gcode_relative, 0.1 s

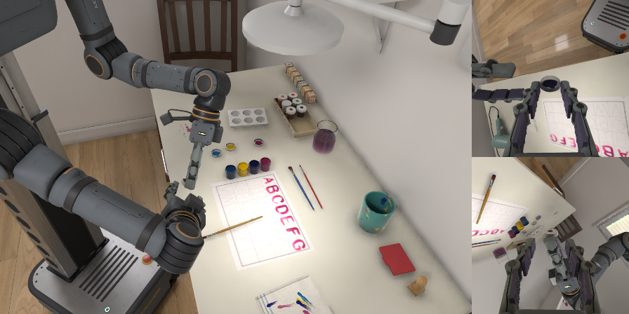R 471 29 205, -49 72 -49, -82 -19 55, 52. L 440 94 185, 3 -55 -83, -49 72 -49, 35. Camera 813 -366 838, -34 62 -71, 88 48 0

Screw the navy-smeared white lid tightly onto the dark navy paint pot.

T1 G91 G1 X-5.3 Y8.9 Z-4.8
T2 G91 G1 X0.0 Y0.0 Z0.0 A0.0 B0.0 C0.0 S20.2
